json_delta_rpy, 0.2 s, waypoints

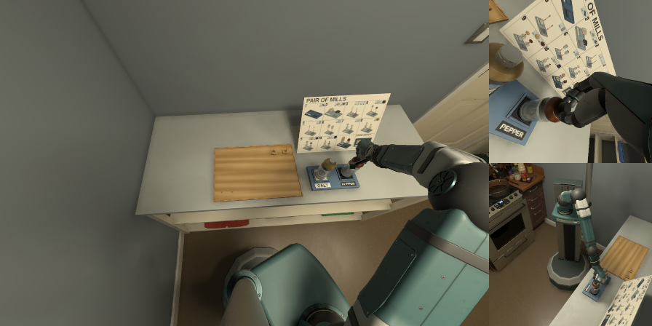R 612 341 182, 29 -19 -94, 54 84 0, 20, tips 15 28 124, 24 62 125, 6 63 125. Base. Head 62 62. Camera -30 230 885, 22 42 -88, 88 -47 0

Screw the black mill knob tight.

{"arm": {"position": {"x": 1.5, "y": -1.6, "z": 0.9}, "rotation": {"roll": 7.7, "pitch": 10.6, "yaw": -16.1}, "grip": 0.05, "thumb": {"thumb_x": 0.3, "thumb_y": 4.6, "thumb_z": -1.2}, "index": {"index_x": -0.5, "index_y": -2.1, "index_z": -0.4}, "middle": {"middle_x": 0.0, "middle_y": -1.2, "middle_z": -0.6}}}
